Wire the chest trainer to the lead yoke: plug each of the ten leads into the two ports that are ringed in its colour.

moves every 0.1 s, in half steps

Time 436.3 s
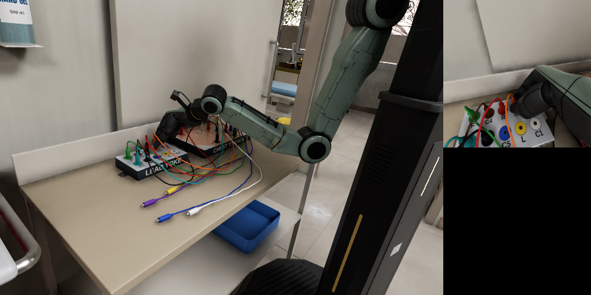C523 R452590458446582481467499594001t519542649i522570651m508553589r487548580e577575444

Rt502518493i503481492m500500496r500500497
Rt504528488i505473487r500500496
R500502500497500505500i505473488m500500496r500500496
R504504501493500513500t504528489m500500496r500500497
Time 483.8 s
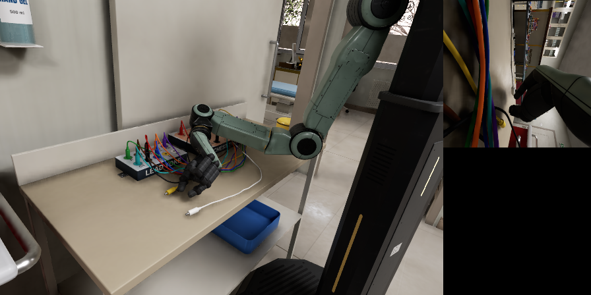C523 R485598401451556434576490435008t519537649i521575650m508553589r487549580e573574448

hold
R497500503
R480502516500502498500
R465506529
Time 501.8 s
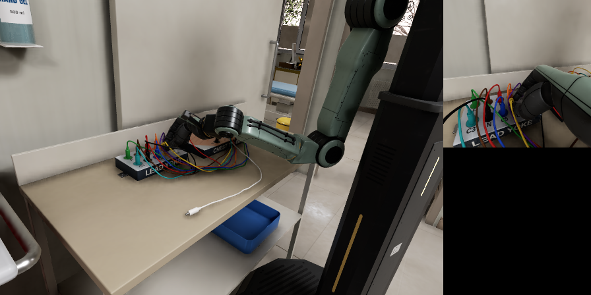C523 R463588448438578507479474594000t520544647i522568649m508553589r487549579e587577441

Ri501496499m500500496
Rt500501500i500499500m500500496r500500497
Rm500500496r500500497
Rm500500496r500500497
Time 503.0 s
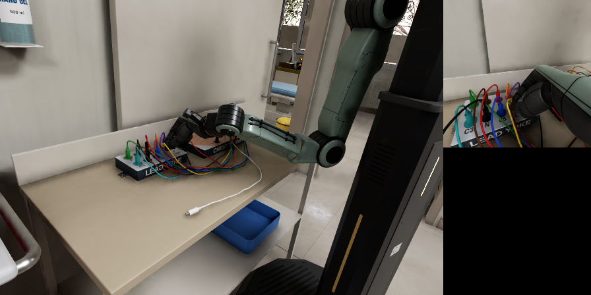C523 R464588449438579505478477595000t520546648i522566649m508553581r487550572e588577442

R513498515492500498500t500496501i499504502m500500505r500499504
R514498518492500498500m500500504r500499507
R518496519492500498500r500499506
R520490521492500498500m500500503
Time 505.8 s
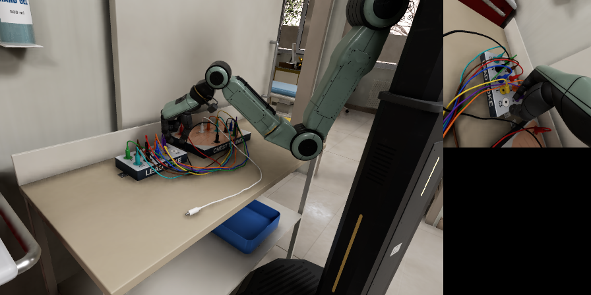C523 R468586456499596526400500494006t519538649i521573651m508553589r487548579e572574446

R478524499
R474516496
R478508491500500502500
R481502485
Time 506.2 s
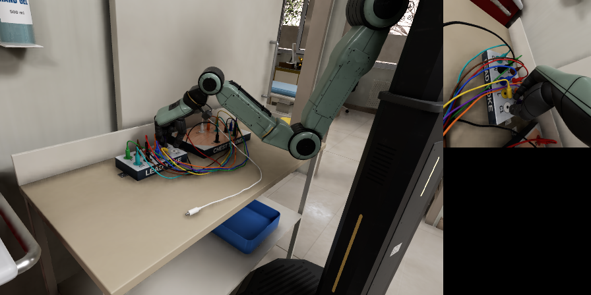C523 R463590456498596528400501491006t519538649i521573651m508553589r487548579e570573445

R484502480i499501499
R488502479
R494502480
R500500484i499503500m499500501
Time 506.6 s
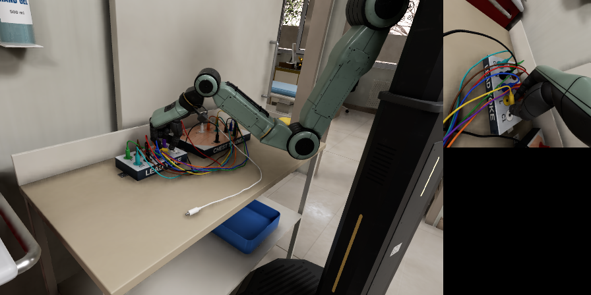C523 R461591452498596528400500491005t519538649i521572649m508553589r487548579e568573444

R501498488
R500498492
R499500496i499502501
hold
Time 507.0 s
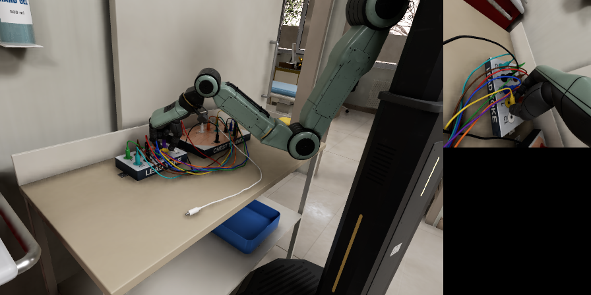C523 R461590450498596528400500491006t519538649i521574650m507553590r487548579e568573444

hold
hold
R498502498508512500500
R497504493515526499500
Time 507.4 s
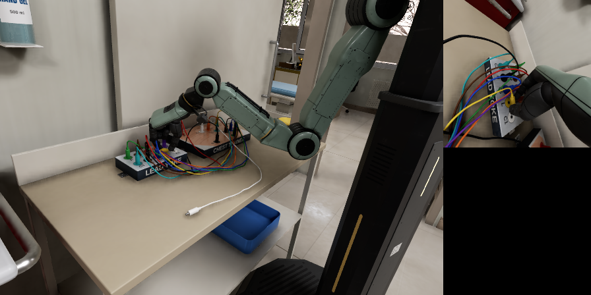C523 R461591450499595530400500495006t519538649i521574650m507553590r487548579e568573443

R496502491516530500500m501500499
R495502493519530498500
R495504495519530498500
R497504495517530498500
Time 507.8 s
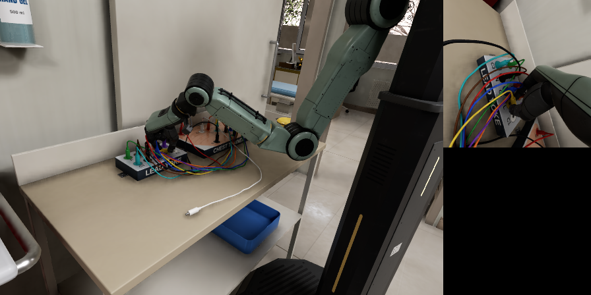C523 R460591449507591540401501515006t519538649i521574650m508553589r487548579e564571438

R497502495513524497500
R497500497509516496500m500499500
R498500500505508497500
R500500500
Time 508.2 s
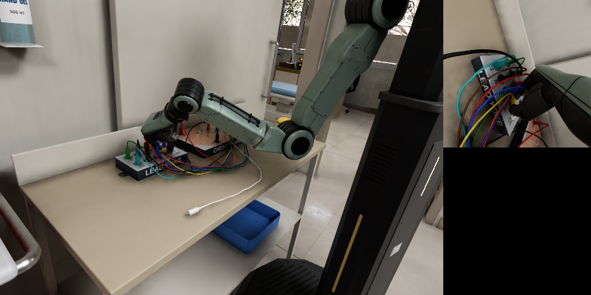C523 R460591448516587546405501531006t519538649i521574650m508552589r487548579e559569435

Rm499500500
hold
R500502500502500500500
R498504498509500498500
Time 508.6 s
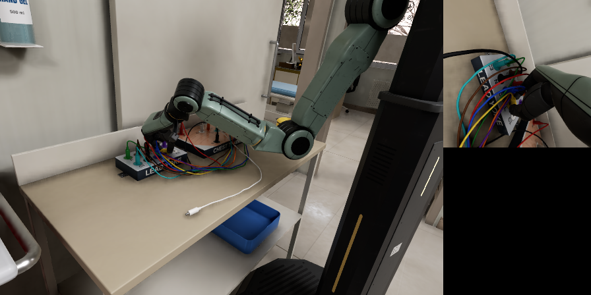C523 R460591448516587547405500531006t519538649i521574650m507552590r487548579e559569435

R497506495518500494500
R497506495520500494500i500500501
R499506496515498495500
Ri500499500
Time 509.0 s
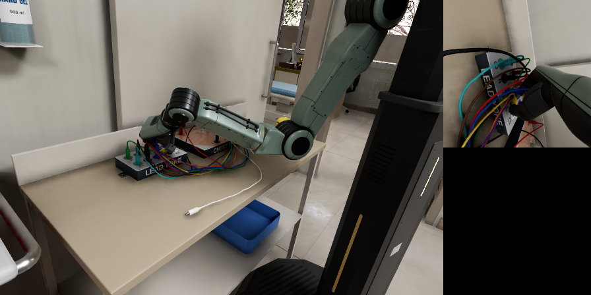C523 R460592448519579558405500531006t519538649i521575651m507552590r487548579e558568433

R500500500502500498500
Ri500500499
hold
Rt500501500i500499500
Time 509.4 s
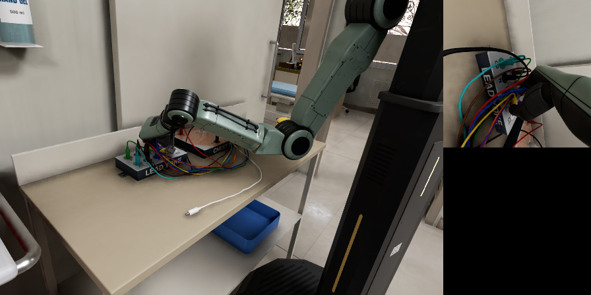C523 R460592448519579559405500531005t519538649i521573650m507552590r487548579e558568433

Rt500504500i500496500
R498502500t500506500
Ri501495500
Rt500503499i500497499
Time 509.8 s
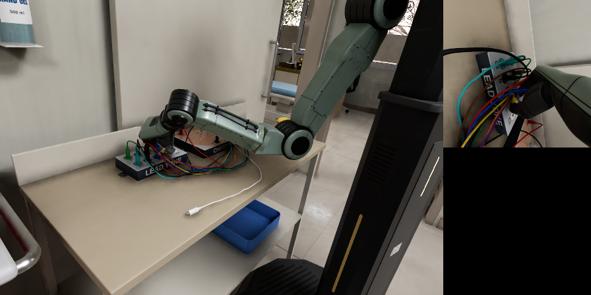C523 R460592448519579558405500531001t519541649i521570651m507552590r487548579e557568433

Rt501508498i502492498m501500498r500500499
Rt501513496i502487496m501500496r500500496
Rt501514496i502487496
Ri502487496m500500496r500500496
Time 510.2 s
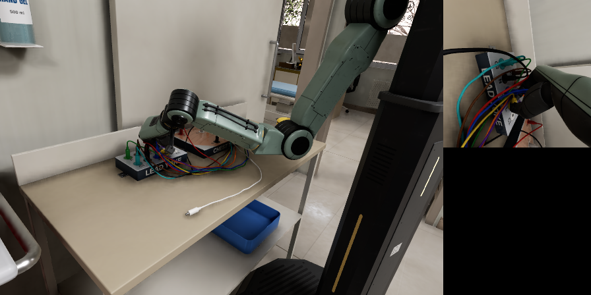C523 R460592448519579558405500531000t519543649i521569650m508552587r487549577e557568432

Rm500500496r500500497
Rm500500496r500500497
Rm500500496r500501497
hold
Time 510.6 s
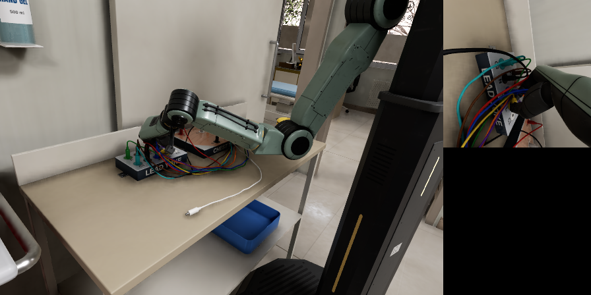C523 R460592448519579558405500531000t519543649i521569651m508552582r487549573e557568432

Rm500500496r500501497
hold
Rm500501497r500501497
R504498501498502500500t502515495i503485495m500501498
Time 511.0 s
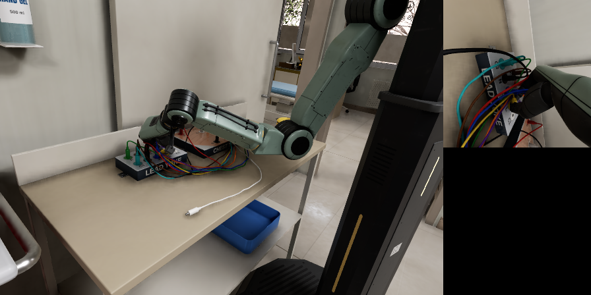C523 R460592448519579558405500531000t519543649i521569651m508553578r487550569e557568432

R507492504494504501500r499501498
R508486508487508505500t502516495m500501499r499501499
R508484510480514508500t502513496i502487495
R510486510475520509500t501509498i500491497
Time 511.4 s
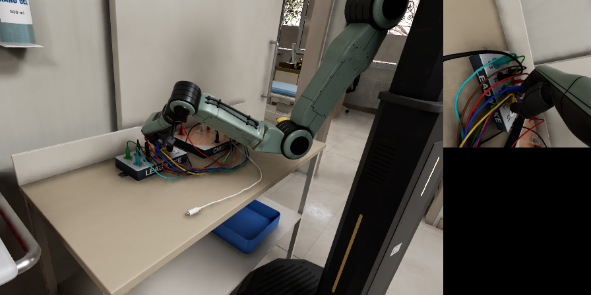C523 R461590449520585549407500537000t519543649i523569651m508554576r486551567e557568434

R509488512473522512500t501507498i500492498m500500501r500500501
R509488512470524516500
R511490513467526517500t501508498
R511492513467528519500m500499501r500500501
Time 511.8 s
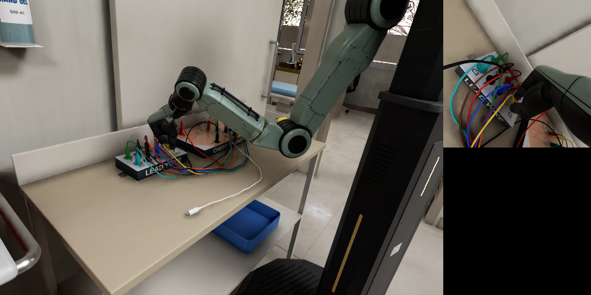C523 R463588450516596524416501554001t519542649i521569651m508554577r486551568e558569438

R509492514468528521500
R507494514470528524500
R507496514471528526500
R508498512473526527500
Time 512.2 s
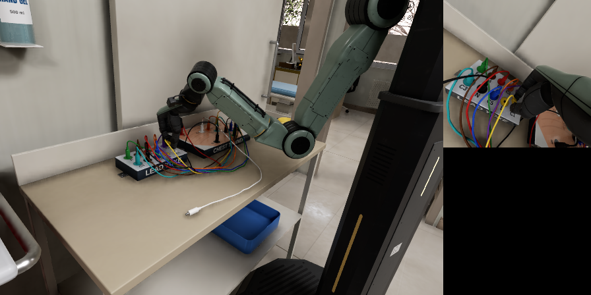C523 R465587452500600499429501571000t518542649i521569651m508553577r486551569e564571442

R506498512475526527500
R506498510475528529500
R506500508476528532500
R505502503480526532500
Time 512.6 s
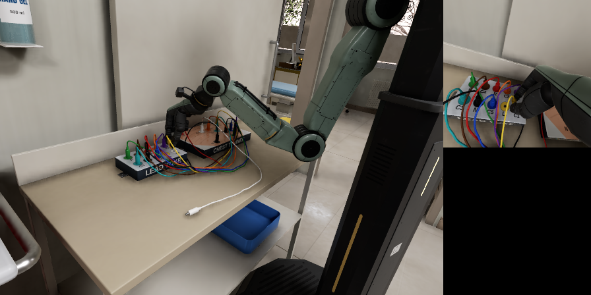C523 R465587454476595482445502584000t518542649i521569651m508553577r486551569e574575444

R505502503482528533500
R506504501482526533500
R504506499485524531500
R502504498490520526500
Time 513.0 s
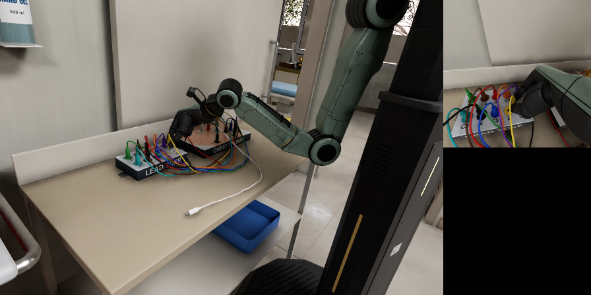C523 R465587454449583478463502593000t518542649i521569651m508553577r486551569e587577444

R502502498493516521500
R502504500495510513500
R500502500
hold
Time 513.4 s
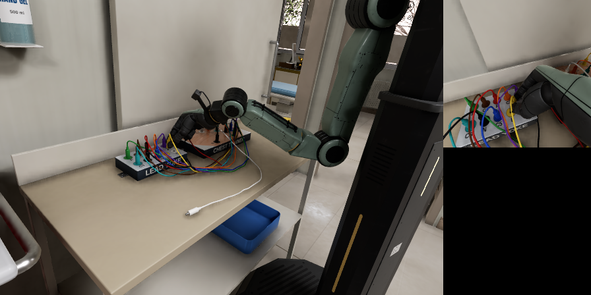C523 R465587454439576479470502595000t518542649i521569651m508553577r486551569e592577444

hold
hold
R500500502501500494500
R500500502505500489500
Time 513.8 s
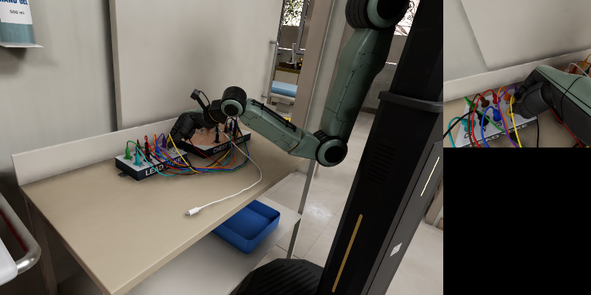C523 R465587454441578480470502595000t518542649i521569651m508553577r486551569e591577444

R500500502505500487500
R498500500503498488500
R500500500
R502500500500500498500
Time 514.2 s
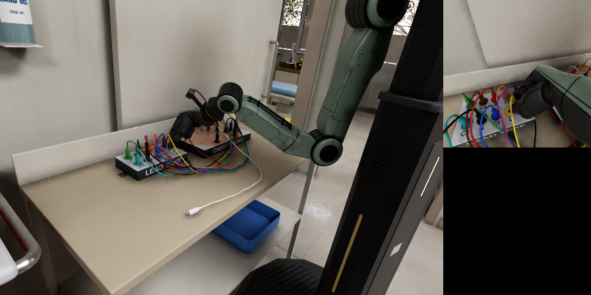C523 R465588454446582481469502595000t518542649i521569651m508553577r486551569e587577444

hold
hold
R494500492t502510497i502491497
R489500483
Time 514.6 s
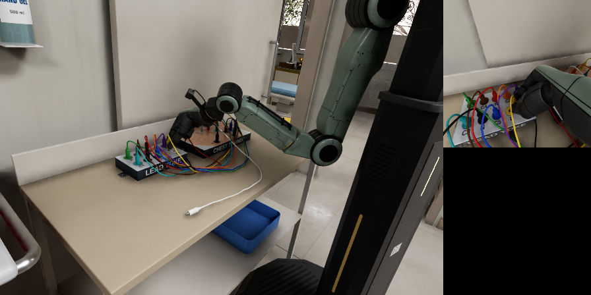C523 R464588453447582481469502595000t518542649i522569651m508553577r486551569e586577444

R490500481t502511497m500501499
R493500486r500500499
R495502493
hold
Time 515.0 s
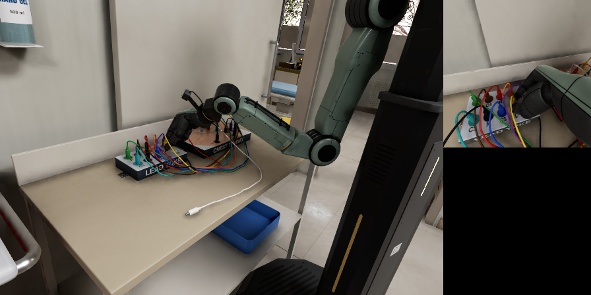C523 R463588450447582481469502595000t518542649i522569651m508554576r486551568e584576443

R500504500
R502506500
R502508500
R500508500
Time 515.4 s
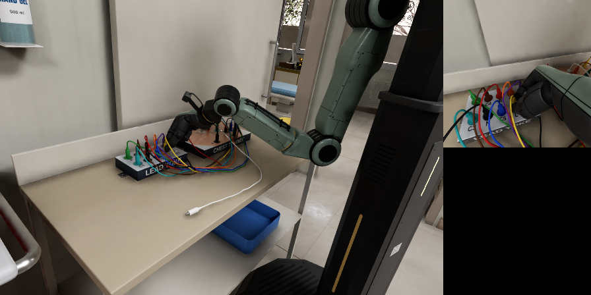C523 R463589450446582481469502595000t518542649i522569651m508554576r486551568e585576443

hold
Ri501490497
Rt502513496i501488496
Rt502515496i502486496
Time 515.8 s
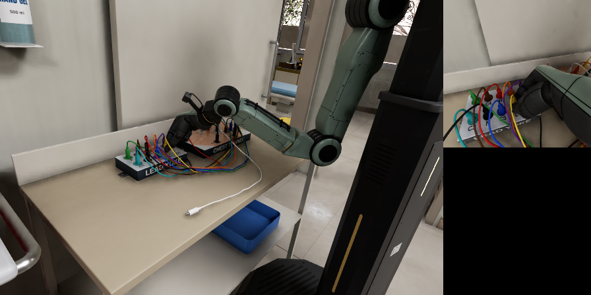C523 R463589450446582481469502595000t519542649i522569651m508554576r486551568e585576443

Rt502516495i502485495
Rt502517495i502484494m500500499
Rt503520494i503481493
R500500500t503522493i504479492
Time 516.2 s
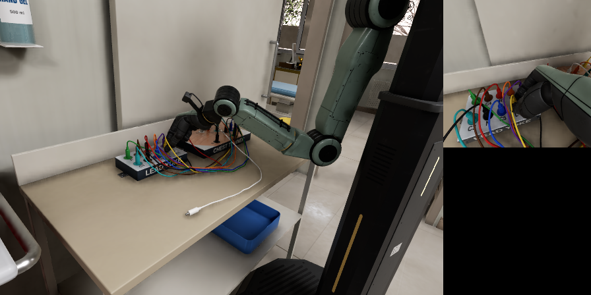C523 R463589450446582481469502595000t518543649i522568651m508554576r486551568e585576443

R502498500
R502498502t503521493i503480492
Rt502515495i501486495r500501499
R500502502500502500500t502511497i500489497
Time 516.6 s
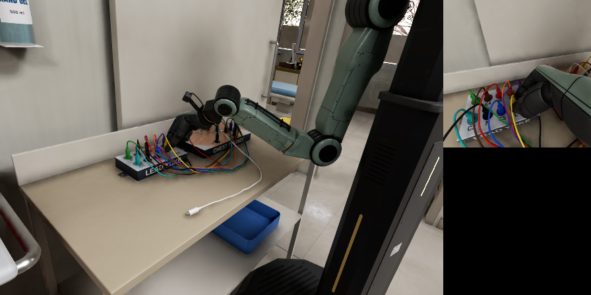C523 R463589450447582481469502595000t518542649i522568651m508554575r486552567e585576443

R500506502
R500506500t502513496i502488496
Rt502516496i502485495
Rt502518495i502484494
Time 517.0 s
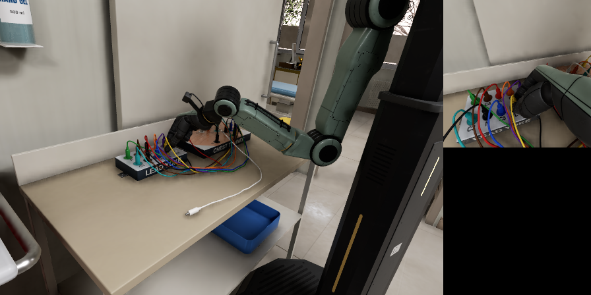C523 R463589450446582482470502595000t519542649i522568651m508554575r486552567e585576443

Rt503520494i503482493
Rt503523492i504479492
Rt503526491i504476491
R500504498500504498500i503476490
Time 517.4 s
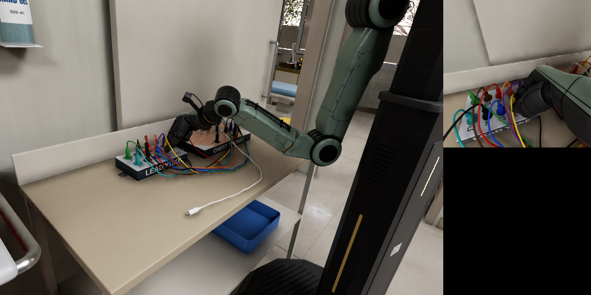C523 R463589450446582482471502596000t518543649i521568651m508554575r486552567e585576443

R499506496500510498500
R499508496500514500500i505475490
R501510496500518500500
R501510496500522498500
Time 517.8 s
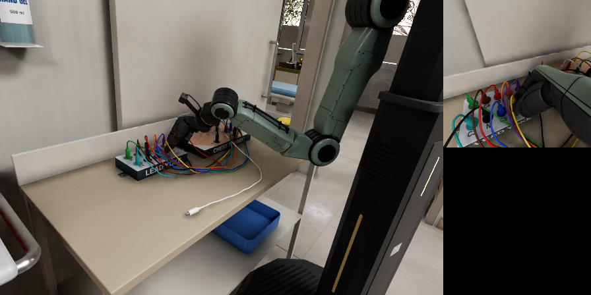C523 R463590450444582488482502598000t518543649i521568651m508554575r486552567e583576442

R499510496500516498500
R498508498
hold
hold
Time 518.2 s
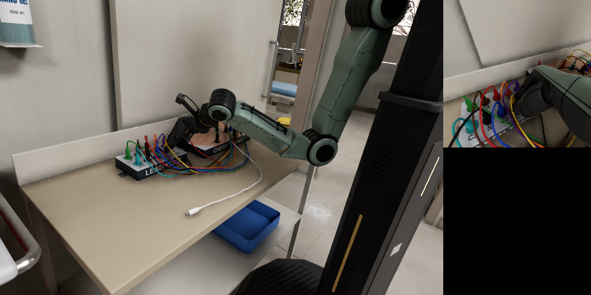C523 R463590450444582491487502599000t518543649i522568651m508554575r486552567e581576441

R500508500500494498500t504528489i505473488
R500510502500488498500t504530488i505471487
R500512502500484500500
R500512502500482500500
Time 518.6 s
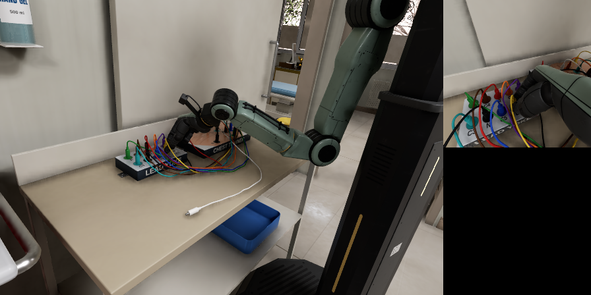C523 R463590450444582487480501598000t518543649i523568651m508554575r486552567e583576442

R500512502500484498500
R500512502500486498500t505530488
R498512502
hold
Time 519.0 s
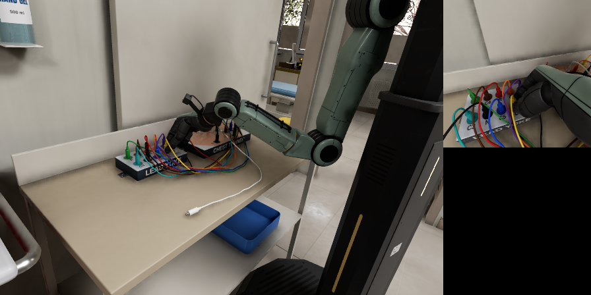C523 R463590450446582482470501596000t518543649i523568651m508554575r486552567e586577443

hold
R500514502
R500518502t506539483i506463481
R500520502t506541481i506461479
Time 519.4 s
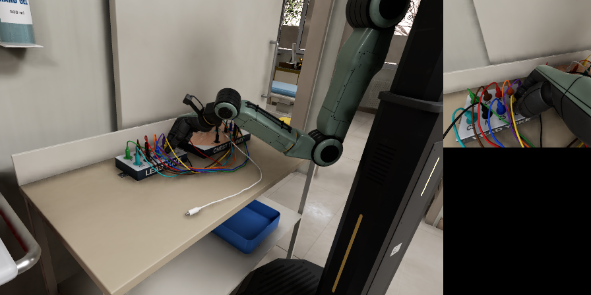C523 R463591450445582482470501595000t518544649i523568651m508554575r486552567e586577443

R498522500i507460479
R498522500t506541480
hold
hold
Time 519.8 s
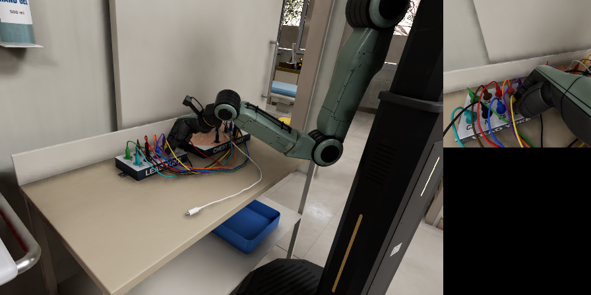C523 R463591450445582482470501595000t517544649i522568651m508554575r486552567e586577443

R500508500t505532487i505469486
R500502500t502511497i502489496
R500502502500498498500t500499500i500499500
R500502500i499500500
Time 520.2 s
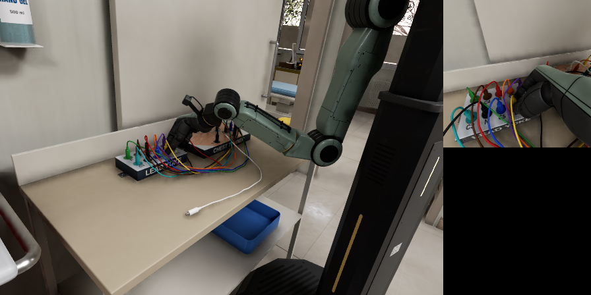C523 R463591450446582482470502595001t517542649i522569652m508554575r486552567e586577443

R505498497500498498500t500500499i499500500
R510492492501494496500t500500499i500500499
R514484485503488495500t500497500i500501499
R519480478504482491500t501494500i500504498m500498503r500498504
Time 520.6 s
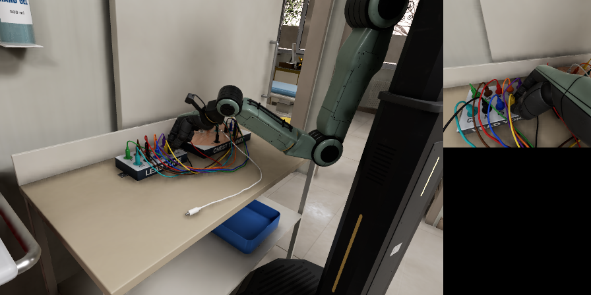C523 R466589448451585480464501593006t517540649i521576652m508554576r486552567e587577443

R527476471507472487500i500503497m500499505r500499506
R531472464510462484500t502497500i500500497m500499509r500499506
R534472459514452483500i500499498m500500508r500499506
R535472455517446481500t501500500i500499501r501499505
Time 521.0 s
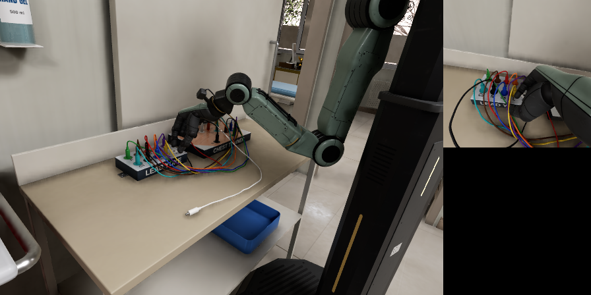C523 R474584440469592476437499578009t519536649i521577649m509552585r486550575e587577443

R535476455521444482500m499500503r501498505
R535478455522442483500m499500503
R533482454524442485500r500499502
R531484454523442489500m500500502
